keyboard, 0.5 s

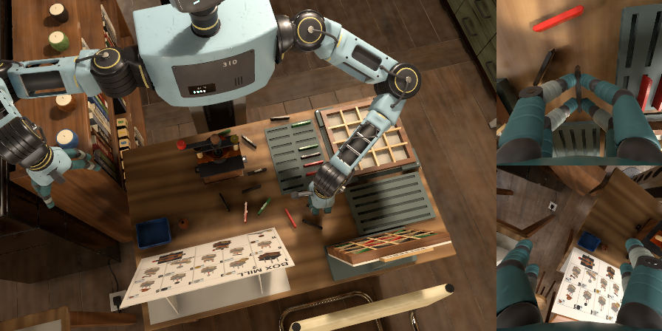R -440 879 306, 0 100 0, 73 0 68, 112, tips 19 -66 131, 19 66 131, -19 66 131, -19 -66 131. L 187 1189 334, -1 100 -1, -13 1 99, 0, tips 19 6 130, 19 -10 130, -19 -8 131, -19 8 130. Base. Camera 1232, -2 93 36, 100 2 0

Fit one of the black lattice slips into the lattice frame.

L> d59 r17 w106 e24 j3
